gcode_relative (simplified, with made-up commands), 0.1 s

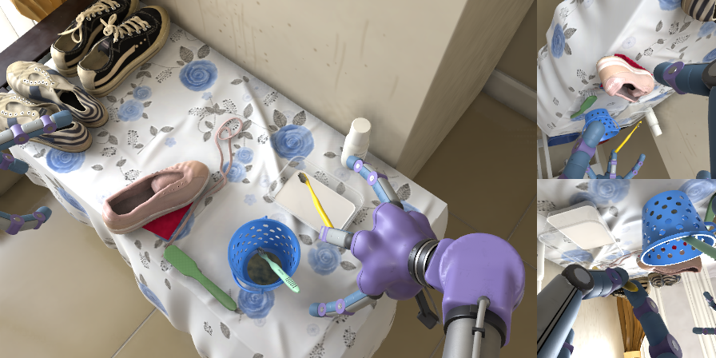R 573 -226 149, 29 62 -73, -24 78 57, 1, tips 0 -11 178, 116 0 177, 0 10 179, -116 0 177. L 512 265 150, 40 -47 -79, 64 76 -13, 84, tips 0 52 179, 144 0 160, 0 -51 179, -146 0 157. Camera 263 -214 953, 42 13 -90, 28 -96 -1

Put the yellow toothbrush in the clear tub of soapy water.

T1 G91 G1 X3.7 Y0.8 Z-10.2 A-0.3 B-1.1 C0.2 S0.0
T2 G91 G1 X0.0 Y0.0 Z0.0 A0.0 B0.0 C0.0 S83.4
